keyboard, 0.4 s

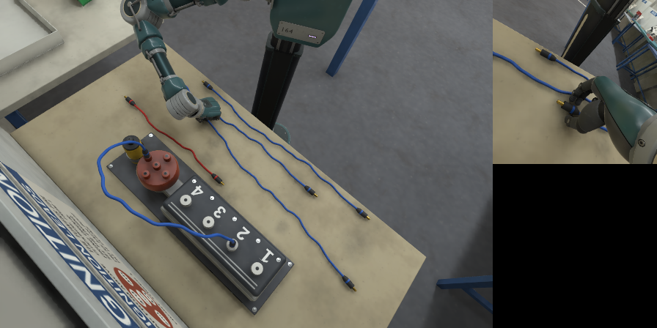R -44 915 610, -5 100 7, 77 -1 64, 29, tips 15 25 125, 24 69 125, 6 68 125, -10 40 66, -21 39 60. Base. Camera 930, 11 90 42, 99 -12 0

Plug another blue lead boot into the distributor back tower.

> f2 x9 thumb 0 5 0 index 0 -5 0 middle 0 -5 0
